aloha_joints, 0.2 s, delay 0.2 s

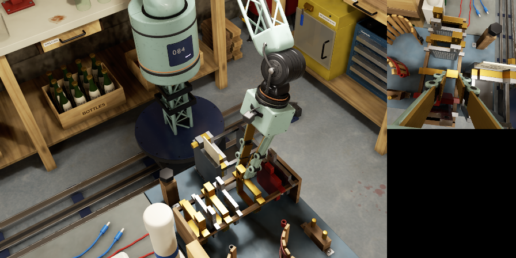R joints 6 48 85 -27 47 102, 910 -213 171, 0 -34 -94, -100 0 0, 29. Torso joints 153. Base. Camera 1597 -715 1227, -62 31 -72, 52 85 -8
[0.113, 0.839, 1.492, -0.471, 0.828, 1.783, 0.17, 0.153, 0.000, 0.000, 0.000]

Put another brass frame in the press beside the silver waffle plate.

[0.111, 0.752, 1.476, -0.434, 0.920, 1.727, 0.10, 0.153, 0.000, 0.000, 0.000]
